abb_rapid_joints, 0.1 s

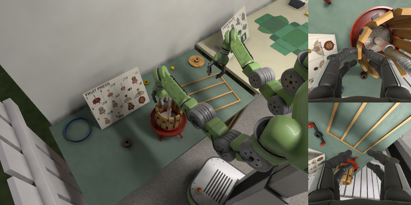R joints 30 -5 84 23 140 150 -99, 479 -335 195, -1 40 -92, -97 -22 -8, 35, tips 19 -26 147, 18 26 147, -18 26 147, -18 -26 146. L joints -16 32 45 19 39 -117 40, 634 44 160, 2 0 -100, -97 25 -2, 6, tips 19 10 146, 18 -12 146, -18 -14 147, -18 32 147. Torso joints 777. Base. Camera 201 627 1220, 36 -43 -83, -77 -63 0
T_ROB_R: MoveAbsJ [30.5,-4.9,84.1,22.9,140.0,149.5,-99.0], vmax, fine, tool0;
T_ROB_R: g_MoveTo 35.3;
T_ROB_R: Set_thumb [18.8,-25.6,146.6];
T_ROB_R: Set_index [18.4,25.7,146.8];
T_ROB_R: Set_middle [-18.4,25.7,146.6];
T_ROB_R: Set_ring [-18.4,-25.8,146.5];
T_ROB_L: MoveAbsJ [-15.6,31.8,45.3,19.1,38.8,-116.7,40.0], vmax, fine, tool0;
T_ROB_L: g_MoveTo 6.0;
T_ROB_L: Set_thumb [18.9,9.6,146.0];
T_ROB_L: Set_index [18.4,-12.3,146.3];
T_ROB_L: Set_middle [-18.4,-14.1,146.9];
T_ROB_L: Set_ring [-18.4,32.4,147.0];
Set_torso [776.6];
Set_base [0.0,0.0,0.0];

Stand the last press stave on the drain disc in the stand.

T_ROB_R: MoveAbsJ [30.5,-4.9,84.0,22.9,140.0,149.5,-99.0], vmax, fine, tool0;
T_ROB_R: g_MoveTo 35.0;
T_ROB_R: Set_thumb [18.9,-25.2,146.6];
T_ROB_R: Set_index [18.4,25.1,146.7];
T_ROB_R: Set_middle [-18.4,25.8,146.5];
T_ROB_R: Set_ring [-18.4,-25.1,146.4];
T_ROB_L: MoveAbsJ [-15.6,31.7,45.3,19.1,38.7,-116.6,39.9], vmax, fine, tool0;
T_ROB_L: g_MoveTo 8.3;
T_ROB_L: Set_thumb [18.9,11.1,146.2];
T_ROB_L: Set_index [18.4,-13.7,146.6];
T_ROB_L: Set_middle [-18.4,-16.1,146.9];
T_ROB_L: Set_ring [-18.4,34.4,147.0];
